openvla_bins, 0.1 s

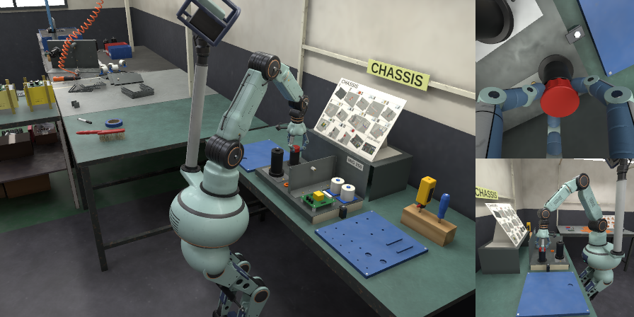R 288 -49 1957, 1 87 49, 54 -41 73, 37, tips 0 -21 143, 27 15 145, -24 13 144. Base. Camera 961, 0 -89 -45

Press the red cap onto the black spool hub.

128 125 125 128 128 128 40 128 128 128 128 128 128 128 128 128 128 128 128
